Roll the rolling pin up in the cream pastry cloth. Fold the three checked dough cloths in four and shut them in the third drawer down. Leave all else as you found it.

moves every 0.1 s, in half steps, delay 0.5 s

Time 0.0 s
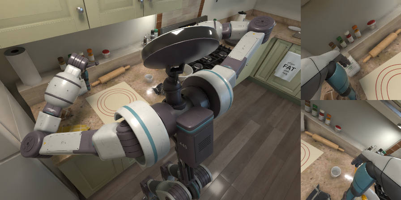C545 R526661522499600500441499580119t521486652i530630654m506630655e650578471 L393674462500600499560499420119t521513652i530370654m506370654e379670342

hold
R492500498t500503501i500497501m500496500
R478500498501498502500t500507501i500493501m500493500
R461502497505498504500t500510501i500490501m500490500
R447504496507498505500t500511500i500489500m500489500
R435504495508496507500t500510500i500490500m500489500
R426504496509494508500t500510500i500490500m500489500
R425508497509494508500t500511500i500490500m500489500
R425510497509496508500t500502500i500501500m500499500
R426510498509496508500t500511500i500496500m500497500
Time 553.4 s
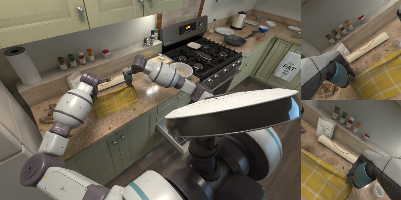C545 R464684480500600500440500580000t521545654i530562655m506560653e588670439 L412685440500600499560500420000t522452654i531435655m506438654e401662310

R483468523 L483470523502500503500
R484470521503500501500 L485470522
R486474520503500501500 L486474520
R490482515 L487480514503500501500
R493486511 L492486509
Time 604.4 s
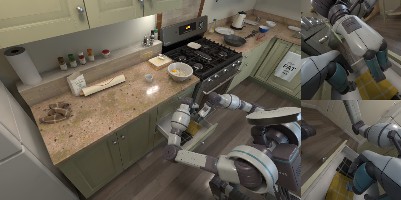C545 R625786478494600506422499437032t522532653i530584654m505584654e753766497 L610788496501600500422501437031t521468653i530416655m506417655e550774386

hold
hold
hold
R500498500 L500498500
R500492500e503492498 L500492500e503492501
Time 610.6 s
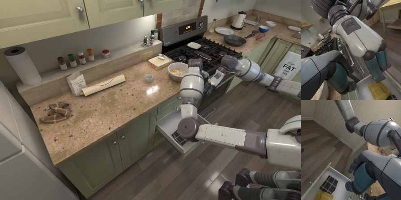C545 R617694473494600505422498437032t522532653i530584654m505584654e743679483 L603696490499600499422499437031t521468653i530416655m506417655e560680375

B509525501
B509527500
B510529500
B511531500
B512533501
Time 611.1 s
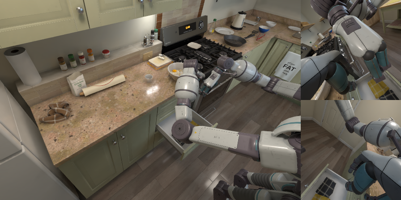C545 R607694469494600505422498437032t522532653i530584654m505584654e732679480 L593696487499600499422499437031t521468653i530416655m506417655e549680372

B512534500
B513536500
B513537500
B513538501
B514539501
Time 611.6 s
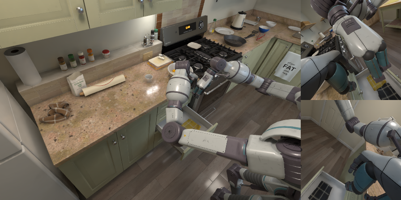C545 R592694464494600505422498437032t522532653i530584654m505584654e717679475 L578696482499600499422499437031t521468653i530416655m506417655e534680366

B514540500
B515541500
B515541501
B515542501
B515542500
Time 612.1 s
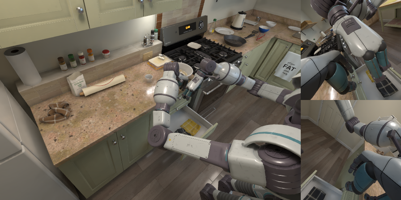C545 R573694458494600505423498437032t522532653i530584654m505584654e697679468 L558696475499600499422499437031t521468653i530416655m506417655e514680360

B515542500
B515542500
B515542501
B515542501
B514542501
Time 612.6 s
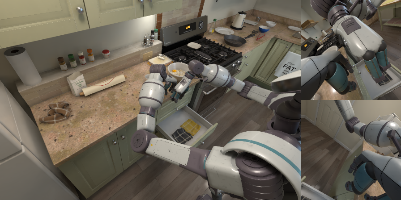C545 R551694451494600505423499437032t522532653i530584654m505584654e675679461 L536696468499600499422499437031t521468653i530416655m506417655e492680352

B514541500
B514540500
B514539500
B514538500
B513537500
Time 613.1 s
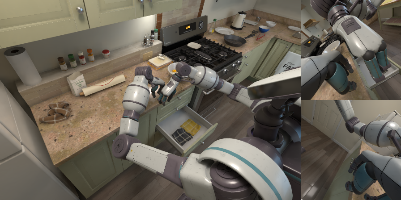C545 R528694443494600505423499436032t522532653i530584654m505584654e652679454 L514696461499600499423499437031t521468653i530416655m506417655e470680345

B513536501
B512535501
B512533501
B511531500
B511529500
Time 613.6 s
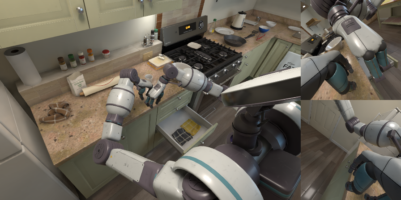C545 R508694436494600505423499436032t522532653i530584654m505584654e632679447 L493696454499600499423499437031t521468653i530416655m506417655e450680338

B510528500
B509526500
B508524500
B507521500
B507519501
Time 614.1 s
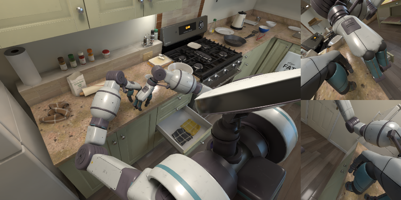C545 R491694430494600505423499436032t522532653i530584654m505584654e618679443 L477696448500600500423499436031t521468653i530416655m506417655e436680333

B506517501
B505515500
B504512500
B504510500
B503508500
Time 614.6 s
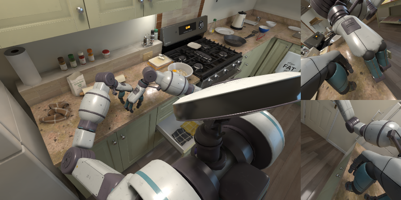C545 R477694426494600505423499436032t522532653i530584654m505584654e603679437 L463696443500600500423499437031t521468653i530416655m506417655e421680328

B502505500
hold
hold
hold
R504498502500504500500t500499500i500502500m500502500 L491496492500496500500t500502500i500498500m500497500
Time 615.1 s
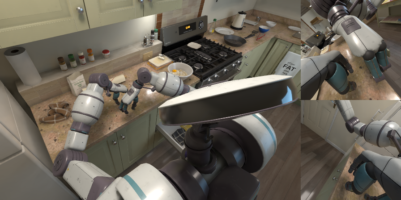C545 R471694423494600505423499436032t522532653i530584654m505584654e597679436 L456696441500600500423499436031t521468653i530416655m506417655e415680326

R502496503499506498500 L478492481502494499500t500505500i500495500m500494500
R503494505496510498500 L461488467503490498500t500509500i500491500m500491500
R501492506496514498500t500499500 L451484459504486495500t500511500i500489500m500490500
R502490508496518498500 L445482451504482495500t500511500i500489500m500490500
R501488511498520497500 L443482447504480495500i500493500
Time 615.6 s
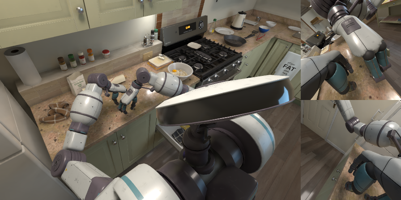C545 R470694423494600505423498436032t522532653i530584654m505584654e596679435 L455696441499600499423499436031t521468653i530416655m506416655e414680325

R498488513498520497500 L442480446504480495500
R493488513495520496500 L443480447504480495500
R491490512495520496500 L445482448502480496500
R489490513496520498500 L446482450504480495500
R483490514499522498500 L449482451505480497500
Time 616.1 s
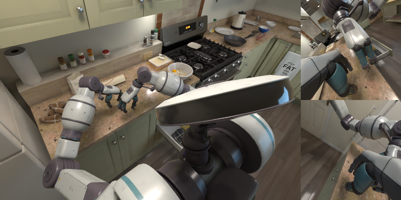C545 R471692425496600503416499446035t521531653i530586654m505586654e598678436 L444692431502600503431503427058t521481653i530403655m506403655e407683310

R476490514500526500500 L453482449505480497500
R461490513500528500500 L455482449507480496500
R447490512500530500500 L453482449508480498500
R432490513500530500500 L454484448508480498500
R421490515503528501500 L455484449507480496500
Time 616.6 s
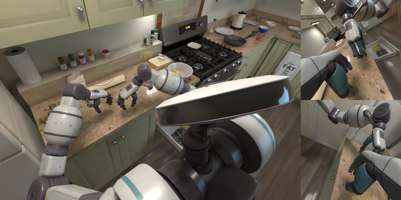C545 R469689428500600500407500462035t521530653i530586654m505586654e596677436 L430687418505600508446509416062t521483653i530401655m506401655e401684292

R416492513503528501500 L458484450507480496500
R411490514503528501500 L462484453508480498500
R408492513503530501500 L465484455508480498500
R407492511503530501500 L469486458507480496500
R412496511501528502500 L471488461507480496500
